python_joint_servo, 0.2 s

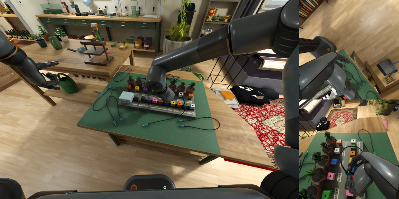R joints 120 45 -120 101 -86 68 24, 552 -96 108, 66 16 -73, -36 -79 -49, 0, tips 17 34 107, 25 57 109, 6 45 63, -14 43 56. L joints 67 111 -63 97 -65 75 -8, 534 417 258, 80 -21 -57, 57 -7 82, 71, tips 17 13 122, 29 -105 123, 6 -43 75, -13 -40 67. Torso joints 512. Base. Head -1 47. Camera 130 -2 526, 68 -2 -74, -3 -100 0
right.servo_j([2.094, 0.780, -2.100, 1.760, -1.492, 1.186, 0.427])
right.gripper.move(0.000)
right.move_thumb(0.017, 0.034, 0.107)
right.move_index(0.025, 0.057, 0.109)
right.move_middle(0.006, 0.045, 0.063)
right.move_ring(-0.014, 0.043, 0.056)
left.servo_j([1.164, 1.942, -1.091, 1.695, -1.130, 1.310, -0.131])
left.gripper.move(0.071)
left.move_thumb(0.017, 0.013, 0.122)
left.move_index(0.029, -0.105, 0.123)
left.move_middle(0.006, -0.043, 0.075)
left.move_ring(-0.013, -0.040, 0.067)
torso.move(0.512)
base.move(0.000, 0.000, 0.000)
head.move(-0.026, 0.828)

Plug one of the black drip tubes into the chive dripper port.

right.servo_j([2.122, 0.700, -2.151, 1.745, -1.589, 1.187, 0.441])
right.move_thumb(0.018, 0.040, 0.105)
right.move_index(0.025, 0.049, 0.104)
right.move_ring(-0.013, 0.042, 0.056)
left.servo_j([1.162, 1.942, -1.093, 1.696, -1.129, 1.307, -0.132])
torso.move(0.513)
